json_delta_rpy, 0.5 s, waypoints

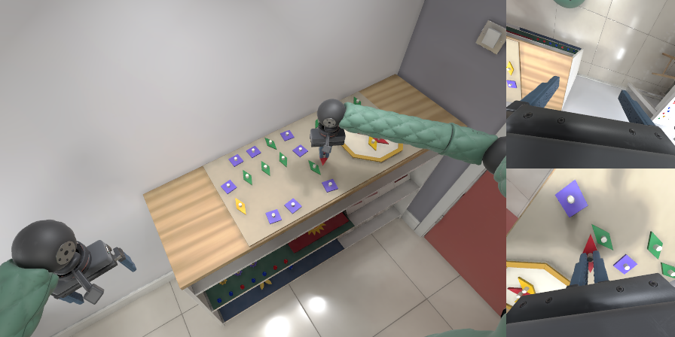R 738 -356 75, 0 0 -100, 54 84 0, 11. L 626 396 323, 0 0 -100, 0 100 0, 110. Base. Camera 264 186 990, 51 -26 -82, -55 -83 -8

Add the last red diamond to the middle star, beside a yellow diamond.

{"right": {"position": {"x": -13.9, "y": -142.9, "z": -4.3}, "rotation": {"roll": 0.0, "pitch": 0.2, "yaw": -18.8}, "grip": 0.00}, "left": {"position": {"x": 0.0, "y": -0.4, "z": 0.4}}, "base": {"forward": 0.0, "left": -0.1, "turn_left": 0.0}}
